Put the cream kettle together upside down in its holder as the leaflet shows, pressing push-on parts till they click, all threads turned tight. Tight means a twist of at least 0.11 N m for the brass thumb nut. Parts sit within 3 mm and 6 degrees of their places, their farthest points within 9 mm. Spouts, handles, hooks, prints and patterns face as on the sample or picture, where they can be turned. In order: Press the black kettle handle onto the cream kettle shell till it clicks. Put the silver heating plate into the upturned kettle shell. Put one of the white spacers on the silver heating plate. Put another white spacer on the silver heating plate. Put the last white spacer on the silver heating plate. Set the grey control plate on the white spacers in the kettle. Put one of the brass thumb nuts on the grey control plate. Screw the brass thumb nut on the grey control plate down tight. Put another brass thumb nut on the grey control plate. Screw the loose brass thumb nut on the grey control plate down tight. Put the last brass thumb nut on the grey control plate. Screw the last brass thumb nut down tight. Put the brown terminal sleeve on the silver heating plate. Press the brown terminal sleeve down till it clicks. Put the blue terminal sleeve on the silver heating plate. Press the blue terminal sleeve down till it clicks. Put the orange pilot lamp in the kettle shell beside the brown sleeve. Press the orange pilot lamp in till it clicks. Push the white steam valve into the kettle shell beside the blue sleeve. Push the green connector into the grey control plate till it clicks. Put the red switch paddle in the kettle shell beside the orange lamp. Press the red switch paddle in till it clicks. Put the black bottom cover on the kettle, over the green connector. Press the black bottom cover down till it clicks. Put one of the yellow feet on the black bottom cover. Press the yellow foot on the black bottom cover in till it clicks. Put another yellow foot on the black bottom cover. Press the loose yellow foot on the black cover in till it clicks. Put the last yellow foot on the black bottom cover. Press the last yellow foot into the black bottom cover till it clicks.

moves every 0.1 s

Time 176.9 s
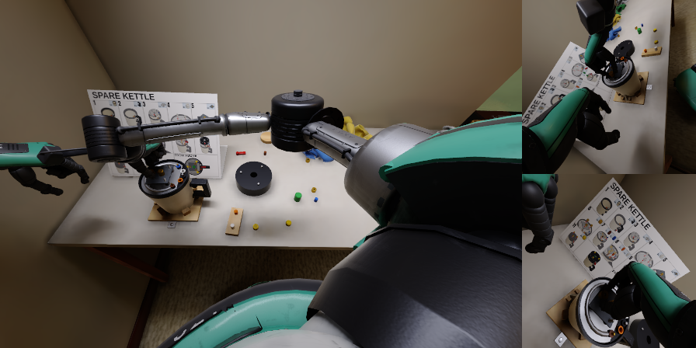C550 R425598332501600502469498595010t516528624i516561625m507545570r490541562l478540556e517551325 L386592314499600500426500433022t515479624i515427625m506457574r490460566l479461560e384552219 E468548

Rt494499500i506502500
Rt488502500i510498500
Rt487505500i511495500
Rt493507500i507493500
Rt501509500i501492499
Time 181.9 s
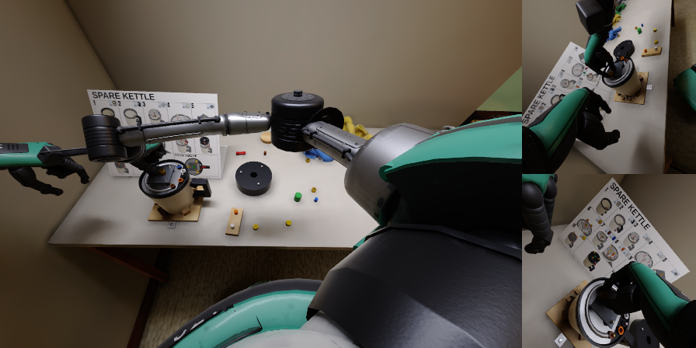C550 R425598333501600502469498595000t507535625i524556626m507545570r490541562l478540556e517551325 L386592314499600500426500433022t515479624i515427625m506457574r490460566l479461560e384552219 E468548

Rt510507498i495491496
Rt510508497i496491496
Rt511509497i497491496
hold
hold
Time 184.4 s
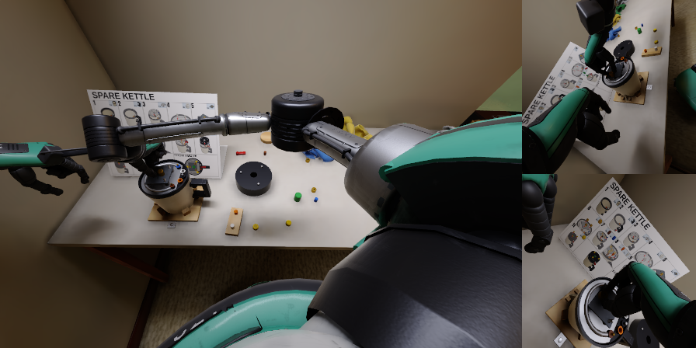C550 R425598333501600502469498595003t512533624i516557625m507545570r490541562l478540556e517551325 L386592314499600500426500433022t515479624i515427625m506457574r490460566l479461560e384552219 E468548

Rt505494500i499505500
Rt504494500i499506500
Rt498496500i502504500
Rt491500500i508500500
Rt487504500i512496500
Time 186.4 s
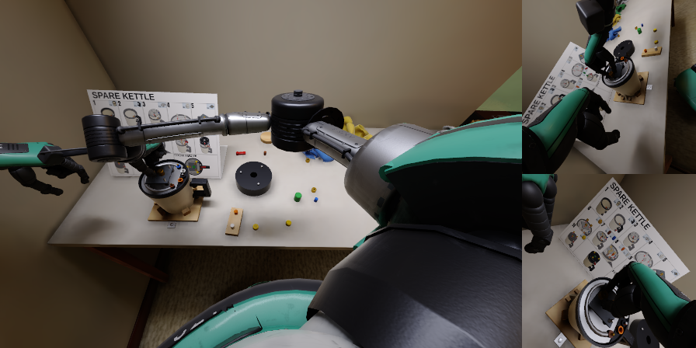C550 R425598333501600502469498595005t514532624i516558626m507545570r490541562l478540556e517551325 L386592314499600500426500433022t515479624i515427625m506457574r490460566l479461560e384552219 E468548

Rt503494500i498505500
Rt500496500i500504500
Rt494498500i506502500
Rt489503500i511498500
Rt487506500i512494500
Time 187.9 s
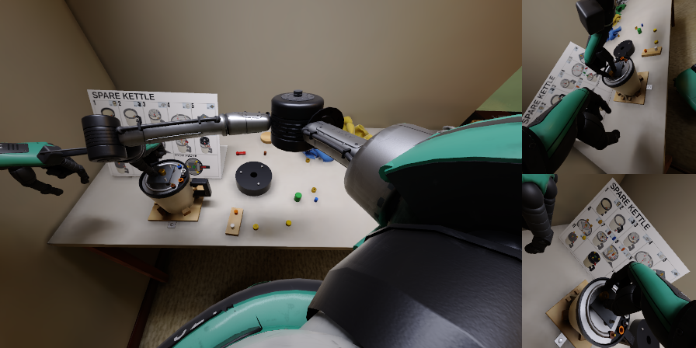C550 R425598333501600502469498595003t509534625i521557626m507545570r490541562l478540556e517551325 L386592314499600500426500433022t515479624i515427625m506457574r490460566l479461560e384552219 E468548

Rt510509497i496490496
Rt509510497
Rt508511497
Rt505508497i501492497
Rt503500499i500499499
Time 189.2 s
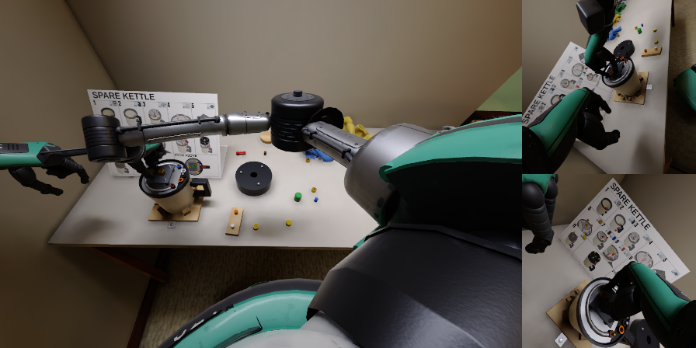C550 R425598333501600502469498595011t516528624i515562626m507545570r490541562l478540556e517551325 L386592314499600500426500433022t515479624i515427625m506457574r490460566l479461560e384552219 E468548

Rt499501500
Rt499499500i500504500m499499503r500500502
R500498500500499500500t499498500m500499501l500500501
R500495500500497500500r500499501
R500494500500494500500
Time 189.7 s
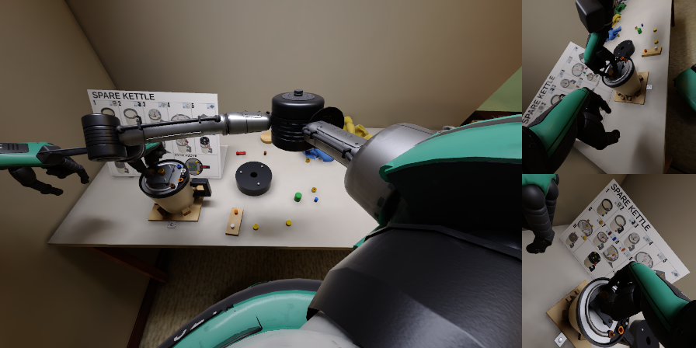C550 R425598333501600502467498594014t515527624i516567626m506544574r490541565l478540558e517551326 L386592314499600500426500433022t515479624i515427625m506457574r490460566l479461560e384552219 E468548

R500494499500491500500r500499501l501499501
R499494499499487500500
R500494499499485500500
R500495500499484500500
R500496500499485501500
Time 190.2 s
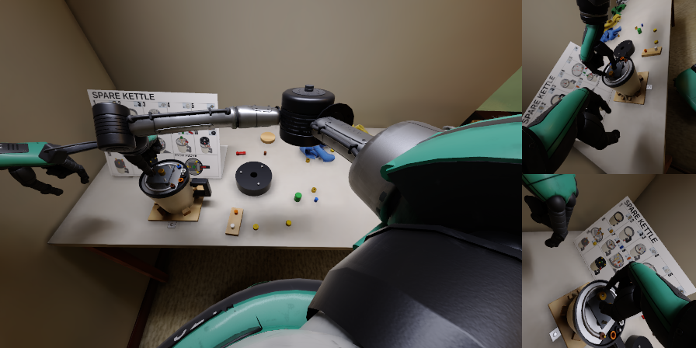C550 R424595332501600501447499585014t515526624i516567626m506544574r490540566l479539559e522550328 L386592314500600500426500433022t515479624i515427625m506457574r490460566l479461560e384552219 E468548

R499496499499487501500
R500497499500490500500
R500497499500493500500
R500498500499495500500
hold
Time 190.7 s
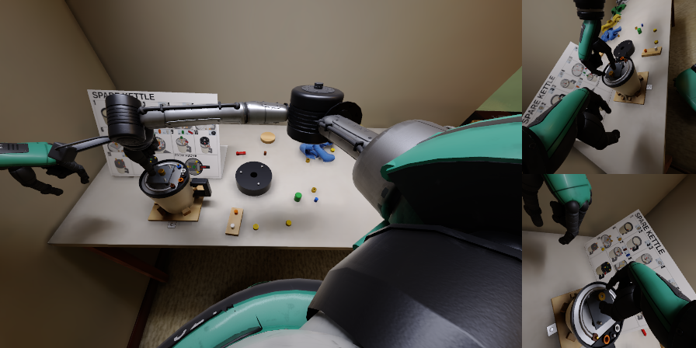C550 R424594332500600501433500574014t515526624i516567626m506544574r490540566l479539559e526549329 L386592314499600500426500433022t515479624i515427625m506457574r490460566l479461560e384552219 E468548

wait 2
Ri500501500
Rt500493502i500509502m500500508
Rt500480503i500522502m499509530
Rt500469500i503531499m497537546
Rt501470497i507528497m500559540
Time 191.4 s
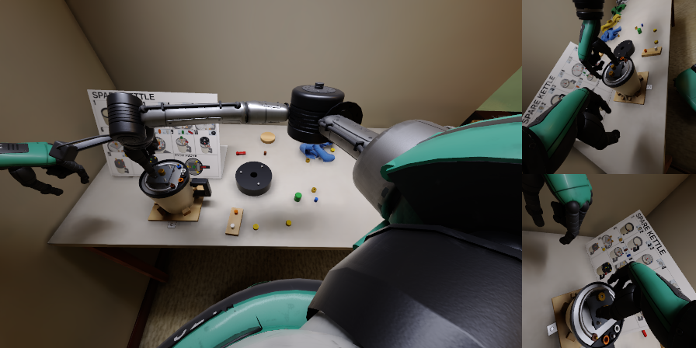C550 R424594332500600500433500574049t515507627i516589628m505553606r490540566l479539559e526549329 L386592314499600500426500433022t515479624i515427625m506457574r490460566l479461560e384552219 E468548

Ri506517497m501546520
Ri505507498m502529503
Rm501512499
hold
hold
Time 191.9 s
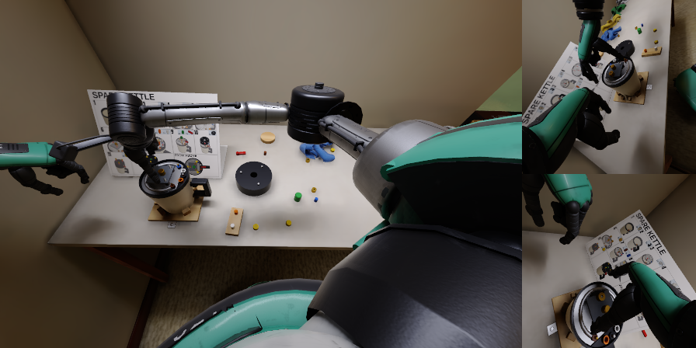C550 R424594332500600500433500574096t515488623i523601626m506607625r490540566l479539559e526549329 L386592314499600500426500433022t515479624i515427625m506457574r490460566l479461560e384552219 E468548

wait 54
Rt500508501i500499499m500496500
Rt500514501i500494499m500490500
Rt499515501i501492499m500487500
Rt499512500m500487500
R500500500t500513500i500492499m500488500
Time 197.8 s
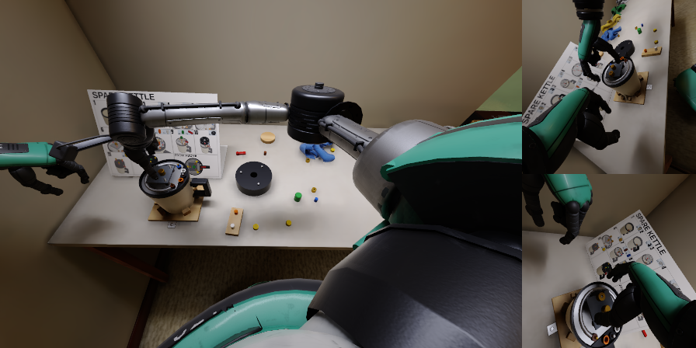C550 R424594332500600500433500574071t515506624i524592625m506591625r490540566l479539559e526549329 L386592314499600500426500433022t515479624i515427625m506457574r490460566l479461560e384552219 E468548

Rt500513500i500488500m500488500
Rt500513500i500487500m500488500
R500501499t500510500i500487500m500488500
Rt500509500i500488500m500488500
Rt500509500i500488500m500488500
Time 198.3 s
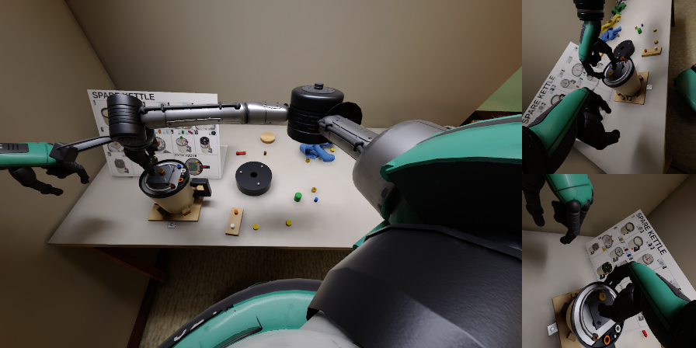C550 R424594332500600500433500574034t515523625i524572625m506572625r490540566l479539559e526549329 L386592314499600500426500433022t515479624i515427625m506457574r490460566l479461560e384552219 E468548

Rt500504499i500497500m500497500
Rt502524492i499488497m500488496r500500498l500500498
R501500500t500502500i500497500m500497500r499500500l500500501
R501501500t502514496i499491498m500492498r500500499l500500499
R500501500t499490503i500503501m500503502r500500501l500500501
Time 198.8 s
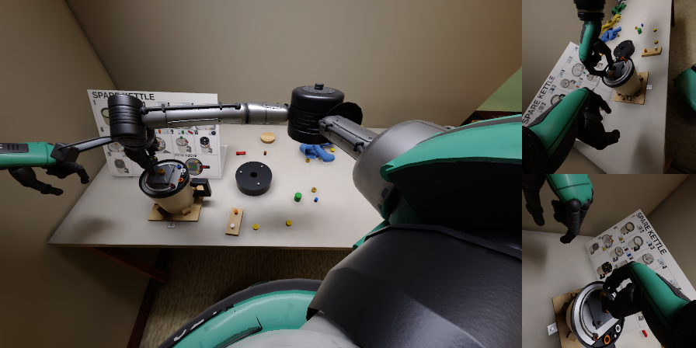C550 R424594332500600500433500574009t516538621i523561624m506562624r490540565l479539559e526550329 L386592314499600500426500433022t515479624i515427625m506457574r490460566l479461560e384552219 E468548

Ri500503501m500502501
R500500500t499490503
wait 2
R500500500
R500501500
hold
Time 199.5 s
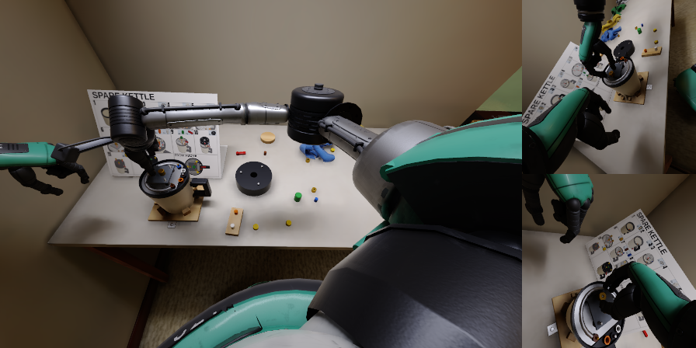C550 R424595332500600500433500574022t515528624i523565625m506565625r490540566l479539559e526550329 L386592314499600500426500433022t515479624i515427625m506457574r490460566l479461560e384552219 E468548

hold
R500500500
R500502500
R500505500
R501506500e502499501
R501506500
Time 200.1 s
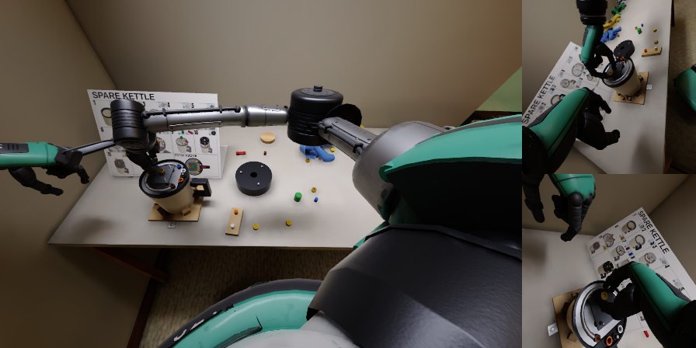C550 R424597332500600500433500574022t515528624i523565625m506565625r490540566l479539559e526550329 L386592314499600500426500433022t515479624i515427625m506457574r490460566l479461560e384552219 E468548

R500505500
R500504499
R500502499
hold
hold
hold
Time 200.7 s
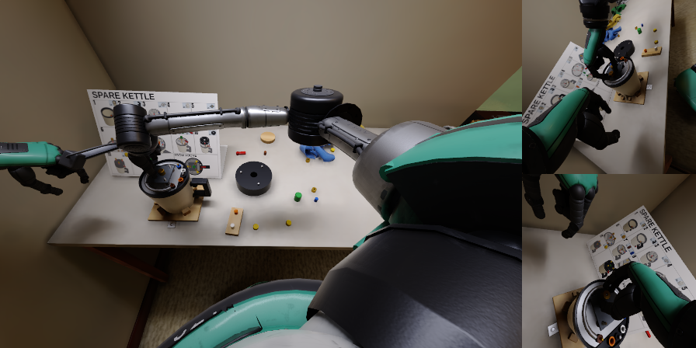C550 R424598332500600500433500574022t515528624i523565625m506565625r490540566l479539559e526550329 L386592314499600500426500433022t515479624i515427625m506457574r490460566l479461560e384552219 E468548

R500500500500499501500t500506500i500496500m500496500
hold
Rt500506500i500495500m500496500
Rt500501500i500495500m500496500
R500500501i500495500m500496500
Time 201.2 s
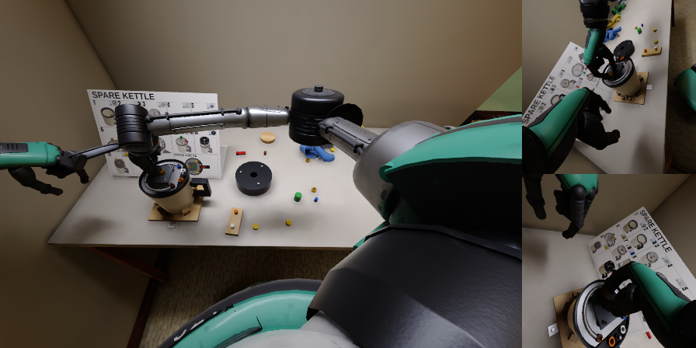C550 R424598332499600500432499573013t515533625i523561626m506560625r490540566l479539559e526551329 L386592314499600500426500433022t515479624i515427625m506457574r490460566l479461560e384552219 E468548

Rt501514495i499495498m500495498r500500499l500500499
Rt503528488i498490495m500490494r500500497l500500497
Rt505538481i497485493m499486492l501500497
R500499500t505535482r500500497
Rt504534483i497484493m499485492r500500497l501501498
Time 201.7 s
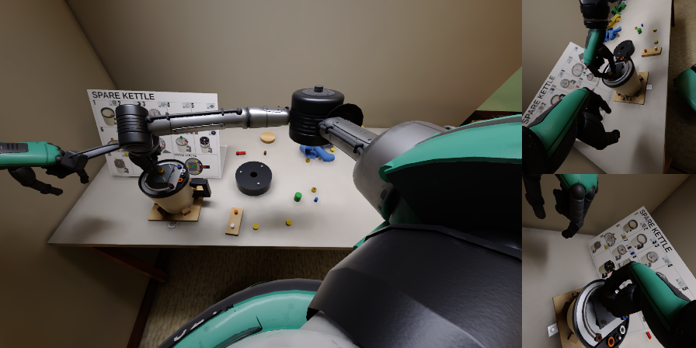C550 R424598332499600500432499573007t515537623i523559625m505559624r490540563l479539556e526551329 L386592314499600500426500433022t515479624i515427625m506457574r490460566l479461560e384552219 E468548

Rr500500497l500500498
Ri498483493r500500497l500500498
R500499500500502500500r500500497l500500498
R500499500500508500500
R500499500500515500500r500501498l500501498
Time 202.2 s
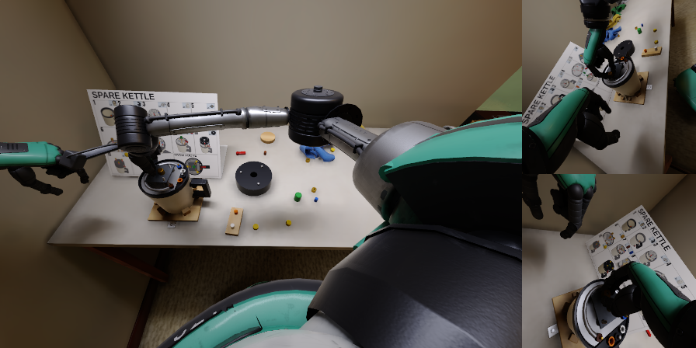C550 R424598332499600500436499576007t515537623i525558625m506559624r491540559l479540553e526551329 L386592314499600500426500433022t515479624i515427625m506457574r490460566l479461560e384552219 E468548

R499499500500520500500
R499500500500521500500t504526488i497488495m500487493r499501498l500501498
R500500500500521500500t504525490i497489496m500488494
R500499500500521500500t505528487i496488495m500486493r499501499l500501499
R500499500500520500500t505532485i496486494m499484492r500502499e482499492
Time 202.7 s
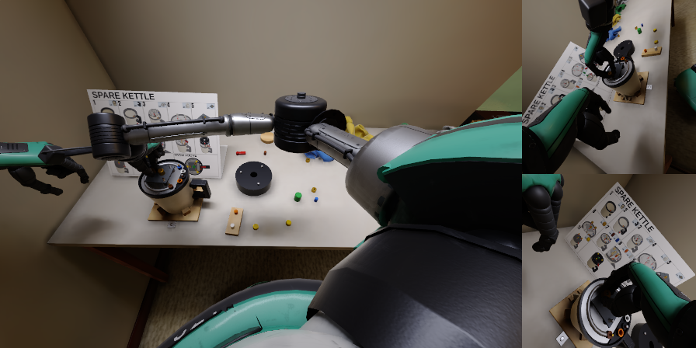C550 R424598332499600500467499594007t514536624i524558625m506559624r490541556l478541551e518553325 L386592314499600500426500433022t515479624i515427625m506457574r490460566l479461560e384552219 E468548

R500499499500520500500t505528487i497487494m499486493
R500500499500520500500t505527488
R500500500499521500500t504524489i498488495m500487494
R500499500499521500500
R500499500500520500500
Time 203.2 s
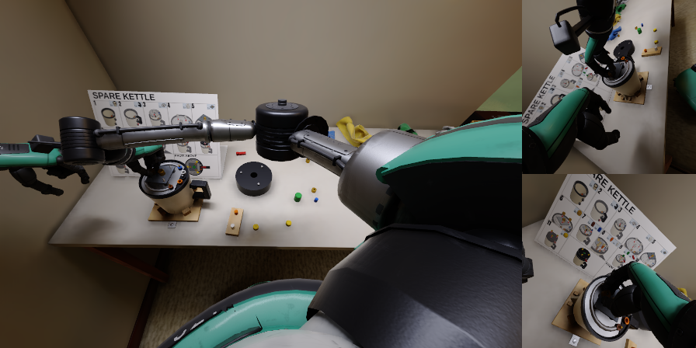C550 R424599332499600500503500600007t515537624i524558625m506559625r490543556l478542551e509553320 L386593314499600500426500433022t515479624i515427625m506457574r490460566l479461560e384552219 E468548

R500500499500520499500
R500499499500519500500e483498490
R501499499500512500500
hold
Rt504523491i497489496m500488494
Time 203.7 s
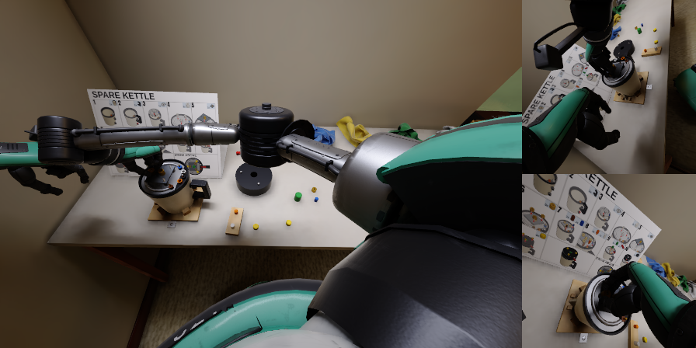C550 R424598332499600500528500596007t515537624i524558625m506559625r490543556l478542551e503553316 L386592314500600500426500433022t515479624i515427625m506457574r490460566l479461560e384552219 E468548

hold
R500500500
hold
Rt501512496i499494498m500494497
Rt499500500i500499500m500499500
Rt500499500i500501500m500501500
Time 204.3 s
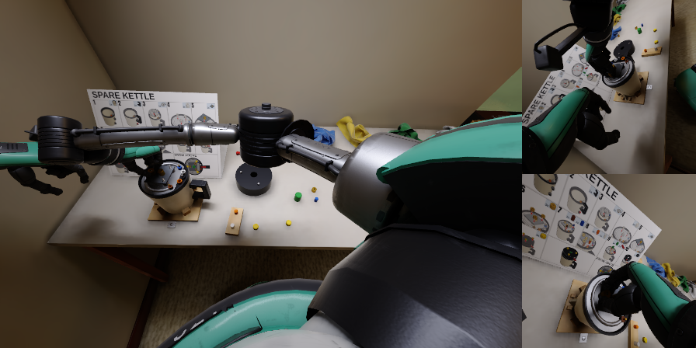C550 R424598332499600500528500596010t515535624i525560625m506560625r490543556l478542551e503553316 L386592314499600500426500433022t515479624i515427625m506457574r490460566l479461560e384552219 E468548

R501499500t500499500i500502500m500502500
Rt500499500i500502500m500502500
R500499500t500498500i500503500m500503500
Rt500494500i499505500m500505500r500500503l500499503
Rm500503500r500499504
Ri499501500r500498507l501498506
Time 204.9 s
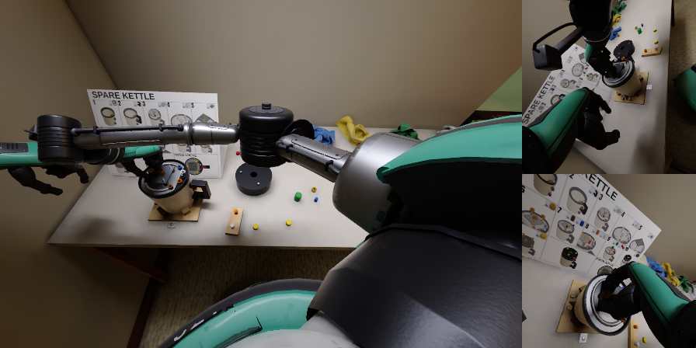C550 R424598332499600500528500596022t515529624i524566625m506565625r490542559l478541553e503553316 L386592314499600500426500433022t515479624i515427625m506457574r490460566l479461560e384552219 E468548

R500500499501496501500t500499500l500499504
R501500500501489500500i500499500r500501503l500500503
R501500500500483500500r500500502l500500502
R501499501500481500500r500500502
R501499501500481500500r500499503
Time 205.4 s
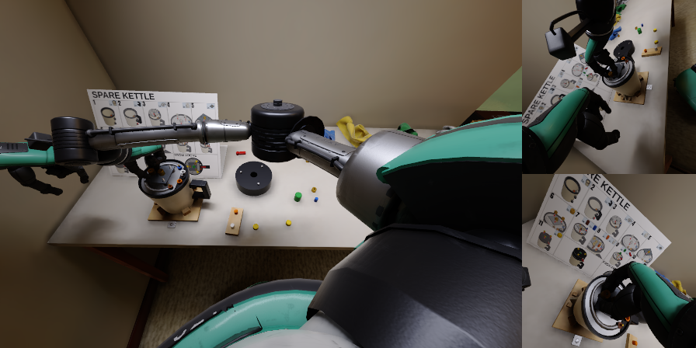C550 R424598332499600501504499600022t515528624i524565625m506565625r490541565l478540558e508553320 L386592314500600500426500433022t515479624i515427625m506457574r490460566l479461560e384552219 E468548

R500499501500481500500r500499501l501500501
R500500500500481500500r500499501
R500500500500481500500e516496509
R501500500500481500500l500499501
R501499500500481500500
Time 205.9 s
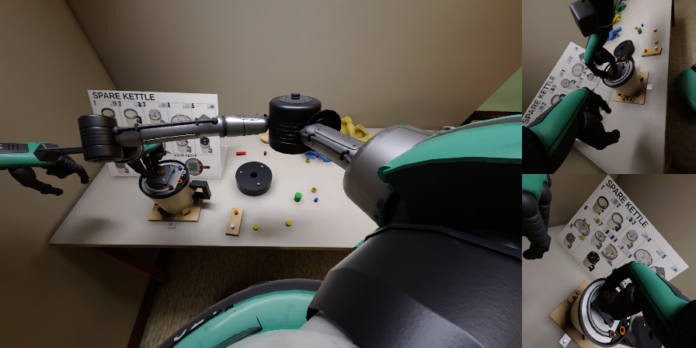C550 R424598332499600501471499596022t515528624i524565625m506565625r490540566l479539559e516552325 L386593314500600500426500433022t515479624i515427625m506457574r490460566l479461560e384552219 E468548

R501500500500482500500
R500500501500482500500
R500500501500482500500
R500499500500483500500
R500499500500486500500
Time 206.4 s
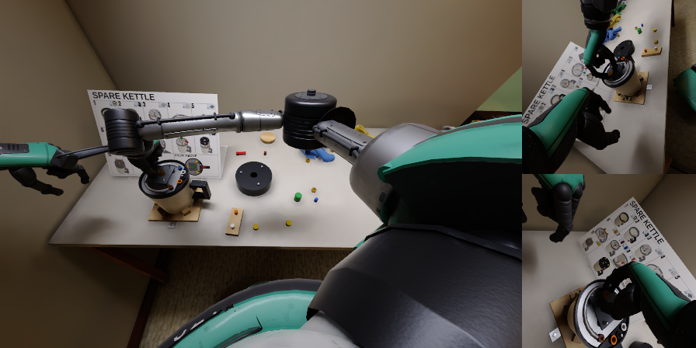C550 R424598332499600501442499582022t515528624i524565625m506565625r490540566l479539560e523552328 L386593314500600500426500433022t515479624i515427625m506457574r490460566l479461560e384552219 E468548

R500500500500489500500e509496504
R500500500500491500500
R500499500500493500500
hold
hold
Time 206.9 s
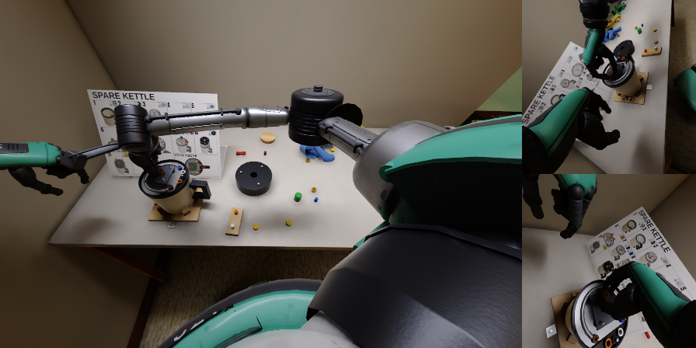C550 R424598333499600501433499574022t515528624i524565625m506565625r490540566l479539560e526550329 L386592314499600500426500433022t515479624i515427625m506457574r490460566l479461560e384552219 E468548

R501500500
R501500500499500500500
hold
R500500500
Rt500505500i500496500m500496500
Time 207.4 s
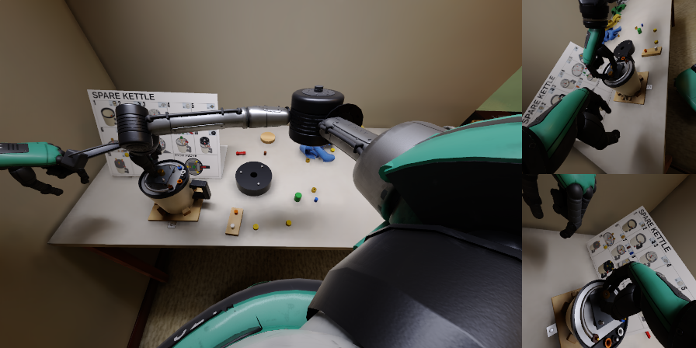C550 R424598333499600500433499574022t515528624i524565625m506565625r490540566l479539560e526551329 L386592314499600500426500433022t515479624i515427625m506457574r490460566l479461560e384552219 E468548

R499500500
Rt500505500i500496500m500496500
Rt499500500i500495500m500496500
Rt500499500m500496500
Rt501508498i499498499m500498499
R500500499t502520493i499494497m499494497r500500497l500500498
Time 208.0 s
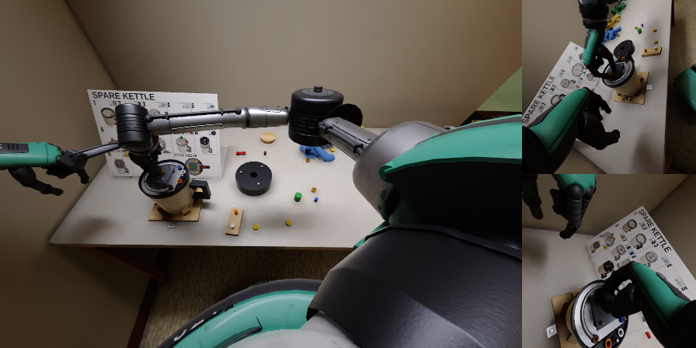C550 R424598333499600500433499574012t515532625i524559625m506559625r490540566l479539560e526551329 L386592314499600500426500433022t515479624i515427625m506457574r490460566l479461560e384552219 E468548

R500500499t503525491i498492497m499492496l501500497
Rt503526489i498489496m499490495r500500497
Rt503527488i498487494m500489494r500500497l501501497
Rt503528487i498485494m500488494r500500497
Rt504531485i497484493m500486493r500500497l500500498
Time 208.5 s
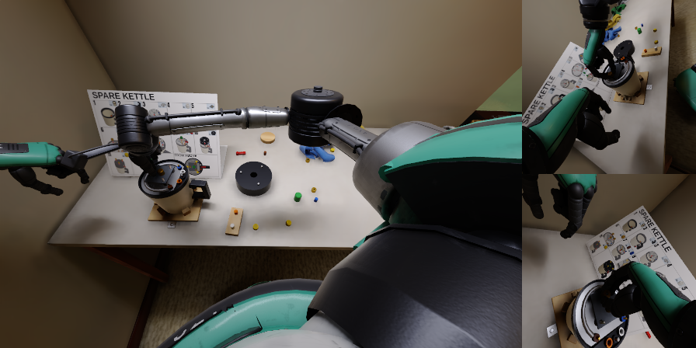C550 R424599332499600500433499574008t515536624i524558624m506558624r490540561l479540555e526551329 L386592314499600500426500433022t515479624i515427625m506457574r490460566l479461560e384552219 E468548

Rt504533483r500500497l500500498
Ri496484493l500500498
R499499500500504500500m499486492r500501498l500501498
R499499500499511500500
R500500500499518500500
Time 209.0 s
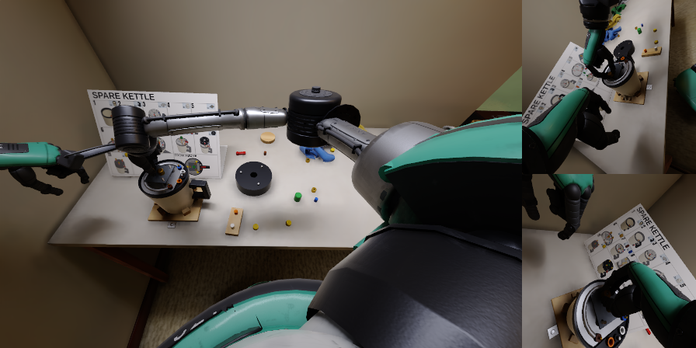C550 R424598332499600500438500578007t514537623i523559625m504558624r490540558l479540553e525551328 L386592314499600500426500433022t515479624i515427625m506457574r490460566l479461560e384552219 E468548

R500500500500521500500t505532484r499501499l500501499
R500500500500521500500
R500499500500520500500
R500499500500520499500m501485492r500501499l500501499e482498493
R500499500500521499500
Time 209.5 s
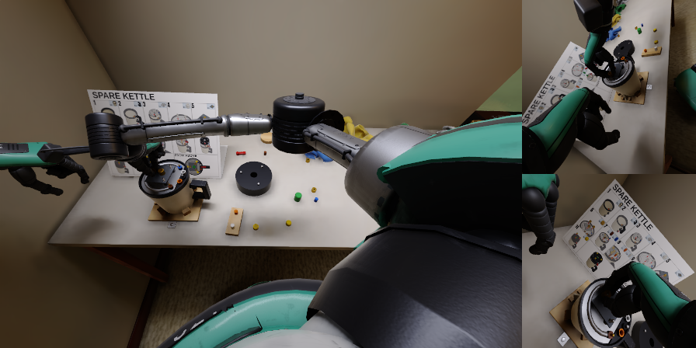C550 R424599332499600500470500595007t513537623i523559625m504559624r490541557l478542552e517552325 L386592314499600500426500433022t515479624i515427625m506457574r490460566l479461560e384552219 E468548

R500500500500521500500
R500500500500520500500t507531484i498483493r500501499
R500500500500520500500t507528487i498485494m500486493
R500500500500520500500t506521491i498489496m500489495r500501499
R500499500500521500500
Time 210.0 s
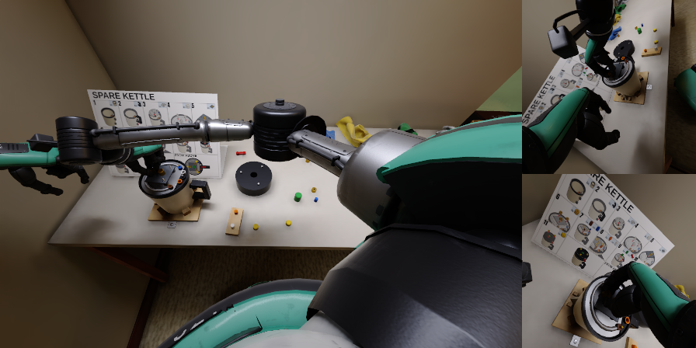C550 R424599332499600500506500600007t512537623i524558624m505559624r490543556l478542551e508553320 L386592314499600500426500433022t515479624i515427625m506457574r490460566l479461560e384552219 E468548

R500499500500521500500
R500499500500516500500
hold
R501499500500502500500
Rt507524490i497488495
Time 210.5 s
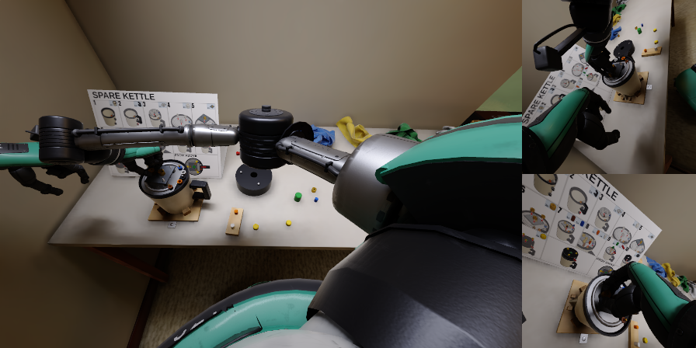C550 R424599332499600500528500596007t512536623i524558625m505559624r490543556l478542551e503554316 L386592314499600500426500433022t515479624i515427625m506457574r490460566l479461560e384552220 E468548

Rt508527488i497486494m500487493
Rt508530485i497484493m500485492
Rt509532485
Rt508532484
R501499501
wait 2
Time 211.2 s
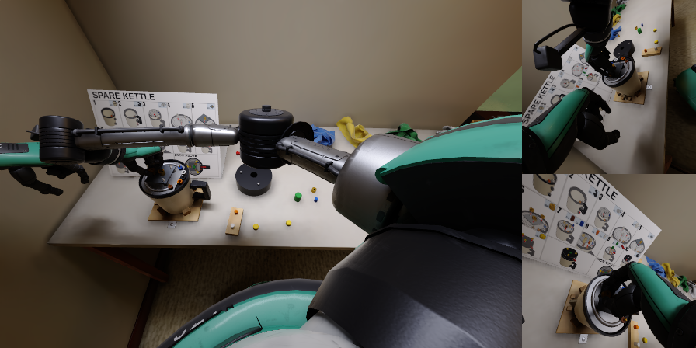C550 R424598332499600500528500596007t513537623i524558625m505559624r490543556l478542551e503554316 L386592314499600500426500433022t515479624i515427625m506457574r490460566l479461560e384552219 E468548

hold
R500499500t505517494i498491497m500492496
Rt500499500i500499500m500499500e499496501
Ri500501500m500501500
Rt500499500i500502500m500502500
R500499500500499500500t501500500i500503500m500503500
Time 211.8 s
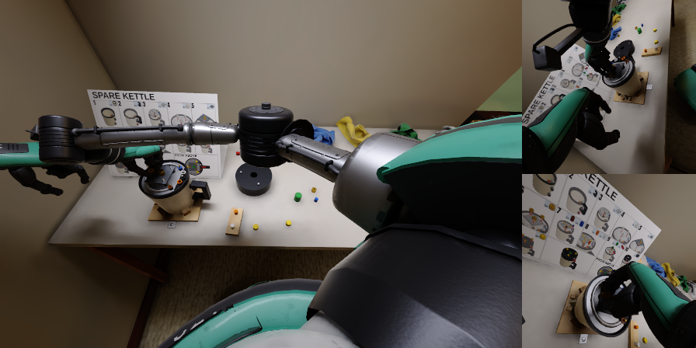C550 R424598332499600500528500596012t512533624i524560625m505560624r490543556l478542551e502553316 L386592314499600500426500433022t515479624i515427625m506457574r490460566l479461560e384552219 E468548

Rt501499500i500503500m500503500
Rt501497499i500503500m500503500
Rm500501500
R500500499500499500500
R501500499500493500500t501498500i500501500m500501500r500498504l501498503
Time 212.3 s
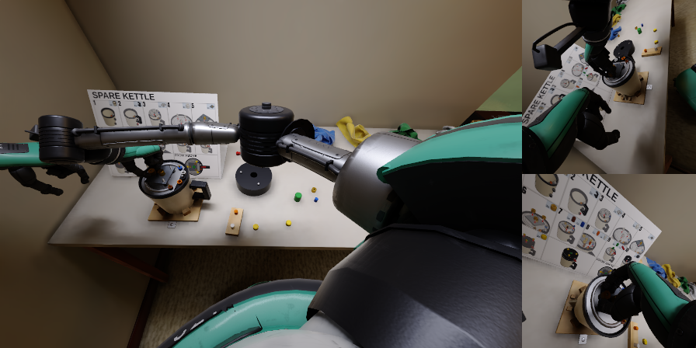C550 R424598332499600501526500597018t513530623i524563625m505563624r490543556l478542551e503553316 L386593314499600500426500433022t515479624i515427625m506457574r490460566l479461560e384552219 E468548

R501500500500486500500t501498501i500501500m501501500r500499503l500499503
R501500500500482500500i500502500m501502500r500498507l500499504
R501499500500481500500t501499501m501501501r500499504l500499502
R500499500500481500500l501497504
R500500500500481500500r500500502l501498503
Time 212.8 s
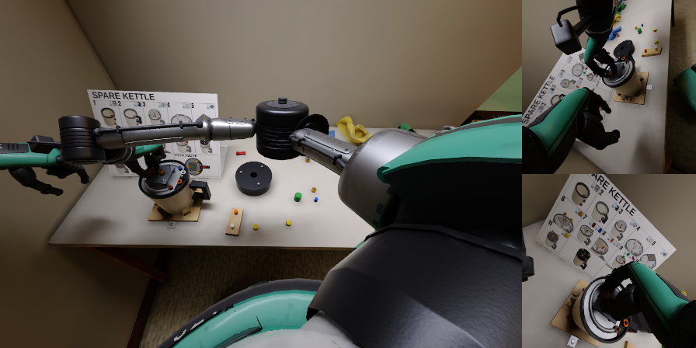C550 R424598332499600501494499600022t515528624i524565625m506565625r490540562l479539557e510553321 L386592314500600500426500433022t515479624i515427625m506457574r490460566l479461560e384552219 E468548

R500500500500481500500r500500502
R501500500499481500500r500500502l500500502e517496510
R501499500499482500500r500500502
R501499500500482500500r500500502
R500500500500481500500l500501501
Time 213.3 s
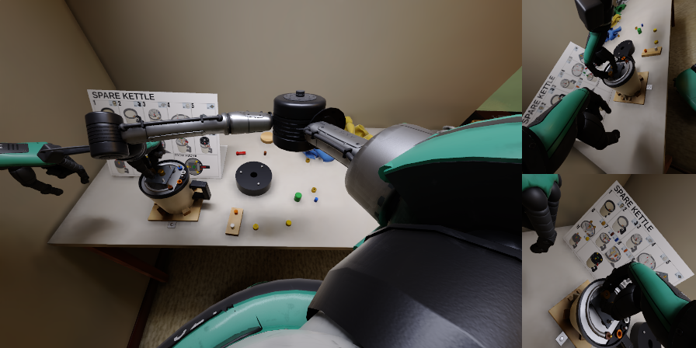C550 R424598332500600500462500592022t515528624i524565625m506565625r490540566l478538559e518551326 L386592314500600500426500433022t515479624i515427625m506457574r490460566l479461560e384552219 E468548

R500500501500481500500
R501500501500483501500
R501500500500485501500
R500500500500488500500
R500499500500490500500
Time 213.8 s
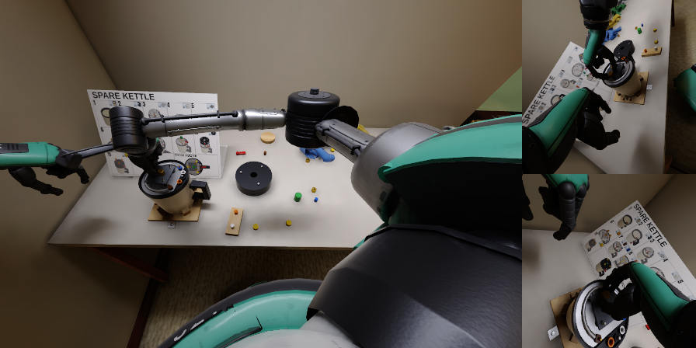C550 R424598333500600500438499579022t515528624i524565625m506565625r490540566l478539560e525551328 L386592314499600500426500433022t515479624i515427625m506457574r490460566l479461560e384552219 E468548

R500499500499492500500
R500500500499494500500
hold
hold
hold
R501499500501500500500t500504500i500496500m500495500
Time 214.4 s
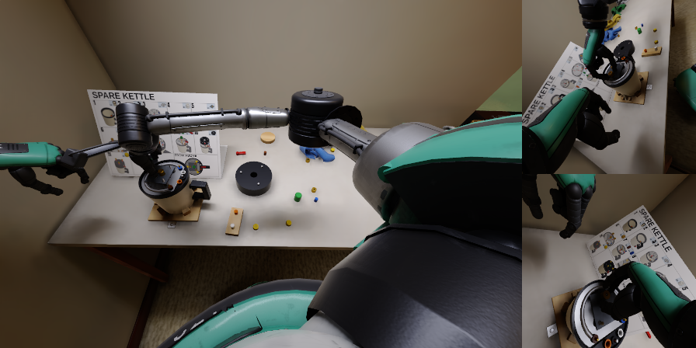C550 R424598333500600500433500574022t515528624i524565625m506565625r490540566l478539560e526551329 L386592314499600500426500433022t515479624i515427625m506457574r490460566l479461560e384552219 E468548

hold
Rt500504500m500495500
Rt500504500i499496500m500495500
Rt500499500m500497500
Ri500496501m500499500
Rt501508498i500498499m500496498
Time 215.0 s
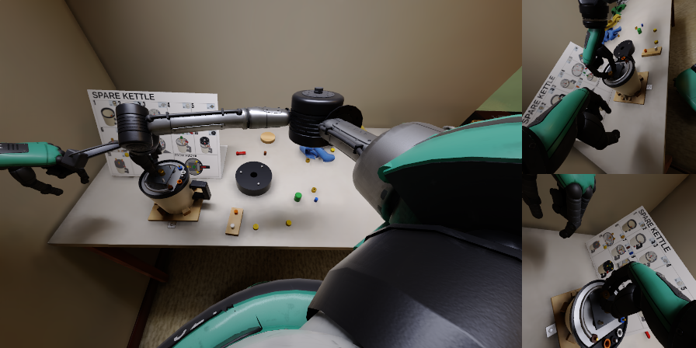C550 R424598333500600500433499574013t515531624i524559626m506558626r490540566l478539560e527551329 L386592314499600500426500433022t515479624i515427625m506457574r490460566l479461560e384552219 E468548

R500500499t502523492i498491496m499490494r500500497l501500498
Rt504534485i497486493m499484491
Rt504535483i497484493m499484491r500500497l501500497
Ri497483493r500500497
Rr500500497l501500497
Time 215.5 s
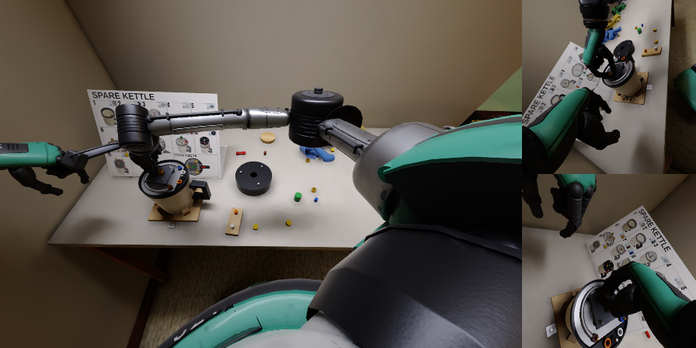C550 R424598333500600501433499574008t516535624i524558625m507557625r490540562l479539556e526551329 L386592314499600500426500433022t515479624i515427625m506457574r490460566l479461560e384552219 E468548

Rm498483491r500500497
Rr500500497l500500498
R499499500500504500500i497484493l500500498e497496500
R500499501500512500500t503533484m500485492r500501497l500500498
R500499500500518500500
